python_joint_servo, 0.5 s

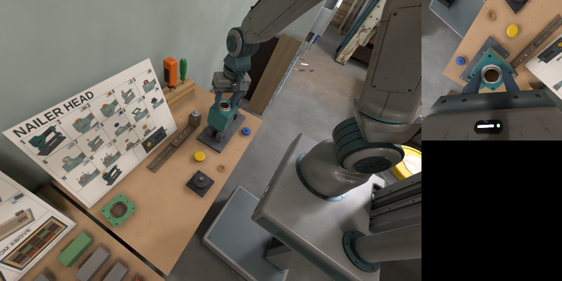R joints -24 22 -33 128 20 36 18, 442 -29 197, 0 0 -100, 66 75 0, 48. Torso joints 595. Base. Camera 253 453 650, 24 -56 -79, -81 -57 16
arm.servo_j([-0.422, 0.384, -0.573, 2.227, 0.356, 0.620, 0.313])
arm.gripper.move(0.048)
torso.move(0.595)
base.move(0.000, 0.000, 0.000)

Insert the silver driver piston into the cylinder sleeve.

arm.servo_j([-0.436, 0.365, -0.586, 2.223, 0.337, 0.639, 0.330])
arm.gripper.move(0.063)
